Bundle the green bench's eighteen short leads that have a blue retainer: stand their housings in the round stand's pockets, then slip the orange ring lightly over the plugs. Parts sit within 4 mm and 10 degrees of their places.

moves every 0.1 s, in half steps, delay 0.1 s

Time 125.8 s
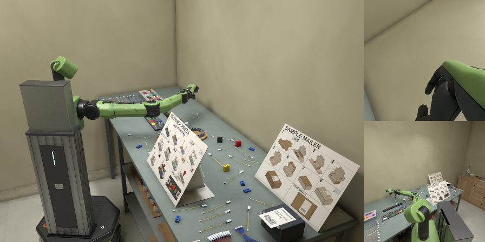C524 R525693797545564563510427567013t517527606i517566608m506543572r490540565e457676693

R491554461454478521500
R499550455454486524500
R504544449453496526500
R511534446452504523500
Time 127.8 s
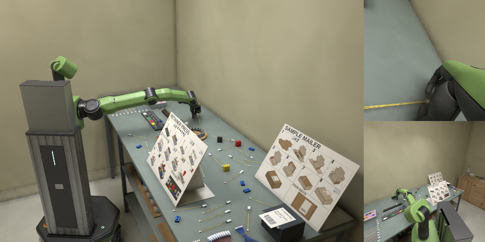C524 R524728776509600504531494595014t517527606i517567608m506544574r490540566e453666715

R500510500
R499506502
hold
R500502500500500500500t501500501
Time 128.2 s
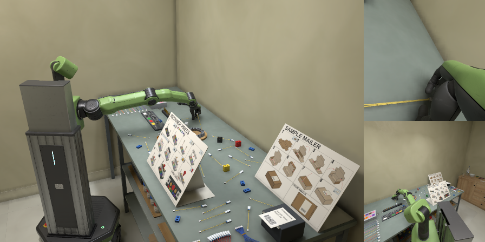C524 R524730775509600503532494595014t516527606i517567608m506544574r490540566e453667715

hold
Rt501504501i500496500
R500502503i501495500
R500500503t501504500
Rt501503500i501495500
Rt500502500i500495500
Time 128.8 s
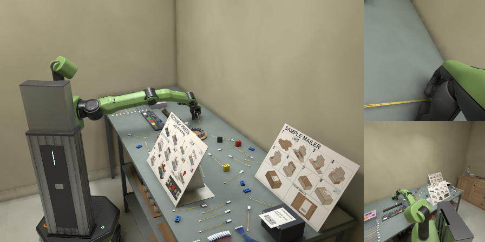C524 R524730776510599503532494595009t517530606i518564608m506544574r490540566e453667716

Rt500502500i500495500
Rt500502500i500495500
Rt500503500i500495500
Rt500503500i501495500
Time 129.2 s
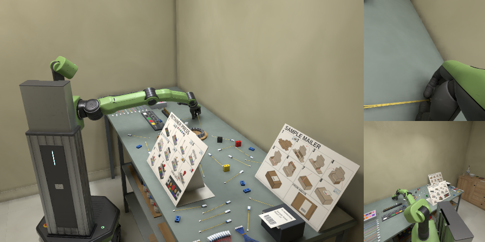C524 R524730776510600503532494595003t517533606i518558608m506544574r490540566e453667716

Rt500503500i501495500
R500500500t500503500
Rt500503500
Rt500503500
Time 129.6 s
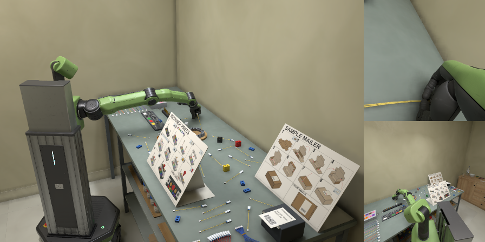C524 R524730776510600503532494595000t517536606i519552608m506544574r490540566e453667716

Rt500504500
Rt500505500
Rt500500499i500499499
Rt500500499i500498499m500500498r500500499
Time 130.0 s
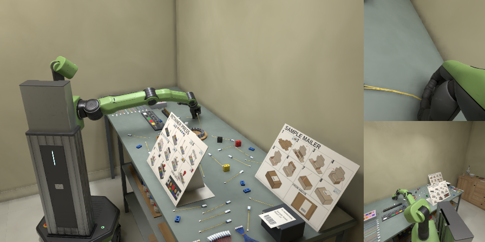C524 R524729776510600503532494595000t517539607i519552608m506544574r490540566e453667716

R500500500m500500497r500500498
R500492500t500502499i500497499r500500497
R500484500502498501500m500500498
R499478502502496501500
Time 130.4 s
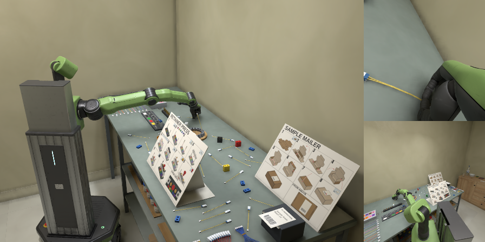C524 R524729776509600503532494595000t517538606i519551608m506544572r490540564e453667716

R500476500502496501500m500500499
R500466500502496501500
R500454500504494501500
R500436500506494502500
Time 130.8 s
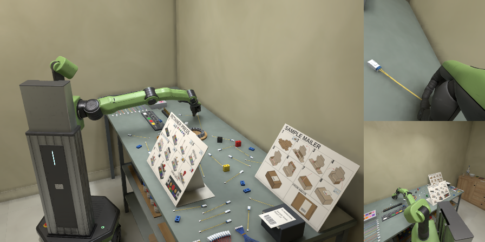C524 R524724776508600504529493595000t517538607i519551608m506544571r490540563e453666716

R498422499506494502500
R498420499506494499500
R498430499506496499500
R498458499503498500500
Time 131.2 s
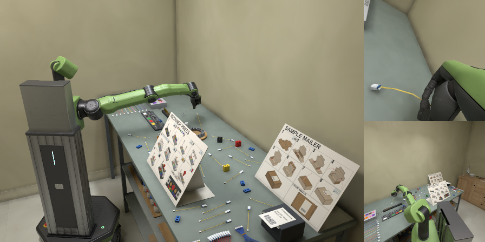C524 R524709776508599509525489596000t517539606i519551608m506544571r490540563e452663717

hold
hold
hold
hold
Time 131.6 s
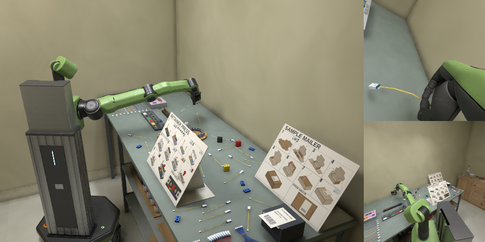C524 R524703776508599510524488596000t517539606i519551608m506544571r490540563e452662717

hold
hold
hold
hold
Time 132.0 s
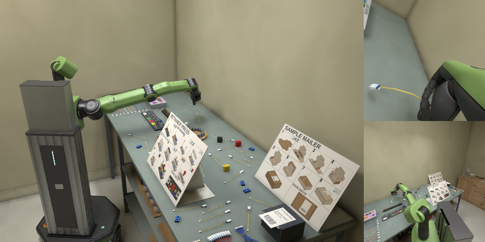C524 R524703776508599510524488596000t517539606i519551608m506544571r490540563e452662717

R499496502
R499488502e501488498
R500474500e501472498
R498460499e501460498
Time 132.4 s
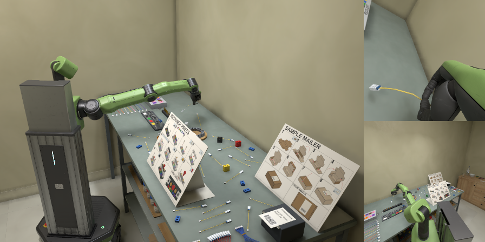C524 R524702776507599510524488596000t517539606i519551608m506544571r490540563e452661717

R498450499e500456500
R500444500e499454502
R499448502e499454502
R499454502e500456500
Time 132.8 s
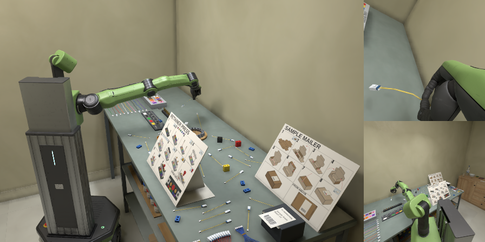C524 R524692776508599511524488596000t517539606i519551608m506544571r490540563e452652717

R500454500e500456500
R500456500e501456498
R500456500e500456500
R500456500e500456500
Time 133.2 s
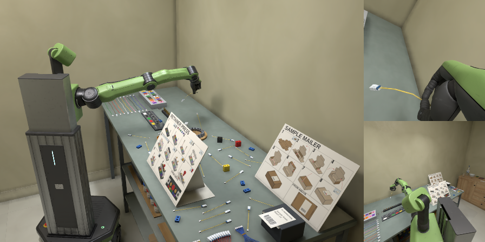C524 R524683776508599510524488596000t517539606i519551608m506544571r490540563e452642718

R500456500e501456498
R500456500e501456498
R500456500e501456498
R500462500e501458496
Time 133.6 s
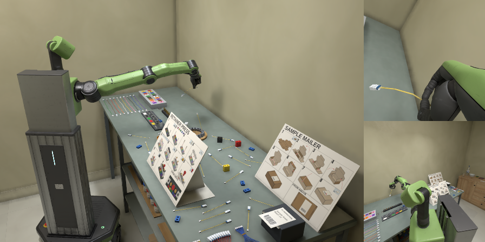C524 R524674776508599510524488596000t517539606i519551608m506544571r490540563e452632718

R500476500e501466496
R500490500
hold
hold
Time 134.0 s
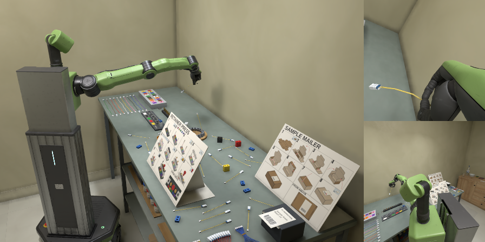C524 R524667776508599510524488596000t517539606i519551608m506544571r490540563e452625717

hold
hold
R521498499506504490500
R545498499514508477500
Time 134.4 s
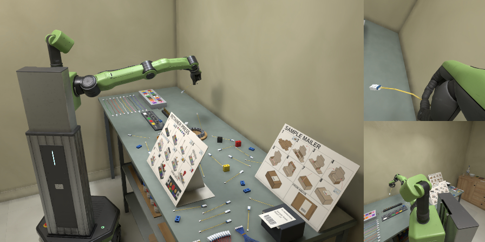C524 R524668776508599510524488596000t517539606i519551608m506544571r490540563e452626717

R566500493518512466500
R578498487521516460500
R582496480519522456500
R581494474516526453500
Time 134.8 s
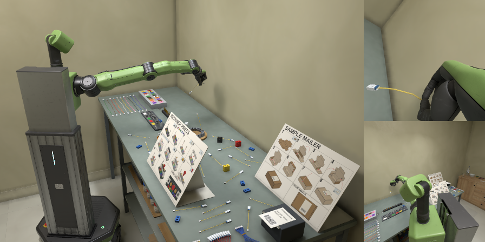C524 R538667775530593520527471592000t517539606i519551608m506544571r490540563e454627711

R577496467513530453500
R569498458510534456500
R559500451506536458500
R549504447501540462500
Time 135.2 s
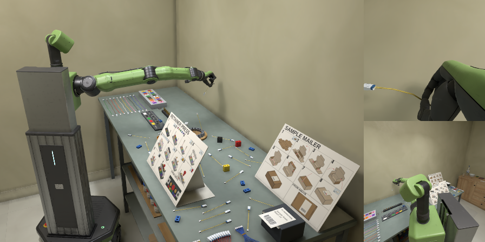C524 R555666768563576519533453582000t517539606i519551608m506544571r490540563e456630703

R536508441498544465500
R524508437496546471500
R509510440495542478500e504548467
R498512449493536486500
